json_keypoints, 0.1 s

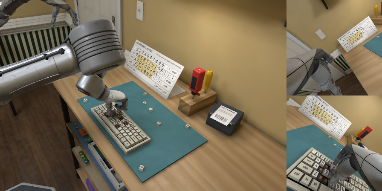R 573 -186 44, 5 0 -100, 100 -5 5, 5, tips 17 35 123, 18 66 124, 7 47 79, -11 44 70. L 567 322 294, 0 0 -100, -100 0 0, 104, tips 9 10 133, 25 -112 135, 7 -113 135, -11 -113 131. Base. Camera 195 -836 675, 51 63 -58, 80 -60 5
{"right": {"points": [566.5, -186.3, 163.5, 560.5, -185.8, 43.0, 585.4, -187.0, 44.3], "thumb": [17.1, 35.1, 122.5], "index": [18.4, 65.9, 124.1], "middle": [7.2, 46.8, 78.6], "ring": [-10.7, 43.6, 69.8]}, "left": {"points": [567.4, 322.3, 413.7, 505.2, 322.1, 293.8, 628.9, 322.3, 293.5], "thumb": [8.8, 9.9, 133.1], "index": [24.9, -112.5, 134.8], "middle": [6.5, -112.6, 135.3], "ring": [-11.4, -113.2, 131.3]}, "base": [0.0, 0.0, 0.000]}

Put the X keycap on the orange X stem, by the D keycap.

{"right": {"points": [576.3, -188.5, 171.9, 568.2, -187.6, 51.3, 597.0, -190.3, 52.8], "thumb": [16.1, 32.1, 122.5], "index": [17.4, 69.9, 124.1], "middle": [7.1, 46.7, 79.2], "ring": [-10.7, 43.6, 70.4]}, "left": {"points": [566.9, 322.5, 413.9, 504.8, 322.2, 294.1, 628.5, 322.4, 293.7]}}
